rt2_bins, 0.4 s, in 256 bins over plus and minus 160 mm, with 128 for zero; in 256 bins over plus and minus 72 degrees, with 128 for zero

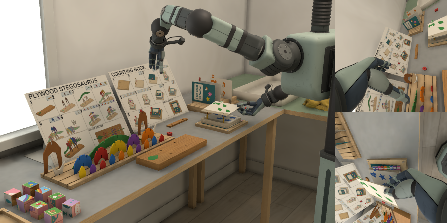R 499 -73 94, 70 71 9, 10 3 -99, 0, tips 12 34 105, 20 44 105, 5 45 105, -8 36 47. L 530 372 325, 0 1 -100, -91 41 1, 81, tips 13 10 103, 18 -89 104, 3 -89 105, -11 -90 102. Base. Camera -914 1408 694, 76 -57 -30, -60 -80 0

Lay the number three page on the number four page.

0 128 127 124 129 128 128 254 128 128 128 128 128 128 128 128 128 128 128 128 128 128 128 128 128 128 0 128 128 128 128 128 128 128 128 128 128 128 128 128 128 128
